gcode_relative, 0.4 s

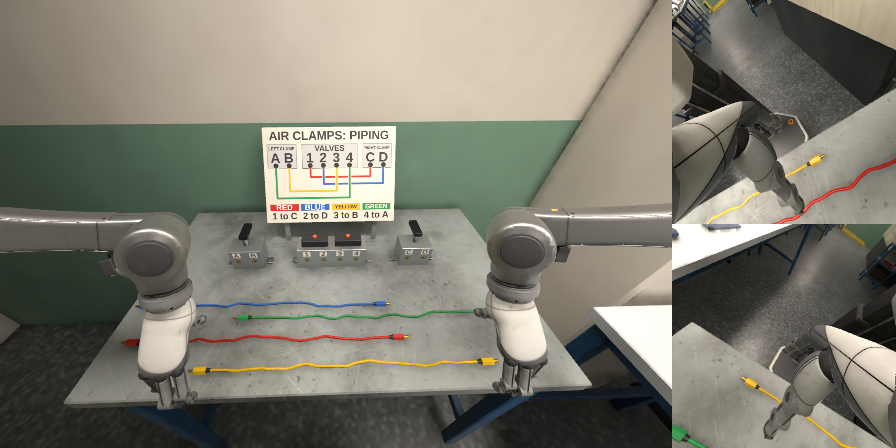R 336 -311 121, 27 -9 -96, -96 -5 -26, 104, tips 9 -10 133, 25 112 135, 6 113 135, -11 113 131. L 330 267 123, 28 6 -96, 96 2 28, 104, tips 9 10 133, 25 -112 135, 6 -113 135, -11 -113 131. Base. Camera 140 -2 580, 78 -2 -63, -2 -100 0

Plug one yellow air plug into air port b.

T1 G91 G1 X0.1 Y-0.1 Z0.4
T2 G91 G1 X0.0 Y0.0 Z0.0 A0.0 B0.0 C0.0 S92.9
T2 M100 (index) -4.7 0.0 0.0
T2 M100 (middle) -1.0 34.1 -9.0
T2 M100 (ring) -1.0 28.0 -3.0
